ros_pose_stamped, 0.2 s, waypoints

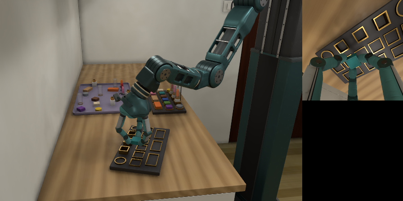R 600 152 66, 0 -1 -100, -100 9 0, 28, tips 0 -24 152, 19 11 152, -19 11 152. Base. Camera 851 878 510, -36 -86 -37, -93 38 2
pose: {position: {x: 0.5996, y: 0.1517, z: 0.0656}, orientation: {x: 0.674, y: -0.739, z: 0.003, w: 0.003}}
gripper: {position: 0.0284}
thumb: {thumb_x: 0.0000, thumb_y: -0.0236, thumb_z: 0.1522}
index: {index_x: 0.0189, index_y: 0.0109, index_z: 0.1521}
middle: {middle_x: -0.0192, middle_y: 0.0111, middle_z: 0.1523}
base: {forward: 0.0000, left: 0.0000, turn_left: 0.000}

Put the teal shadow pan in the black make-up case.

pose: {position: {x: 0.6011, y: 0.1782, z: 0.0586}, orientation: {x: 0.703, y: -0.711, z: 0.000, w: -0.001}}
gripper: {position: 0.0135}
thumb: {thumb_x: 0.0000, thumb_y: -0.0132, thumb_z: 0.1482}
index: {index_x: 0.0062, index_y: 0.0031, index_z: 0.1462}
middle: {middle_x: -0.0061, middle_y: 0.0036, middle_z: 0.1456}
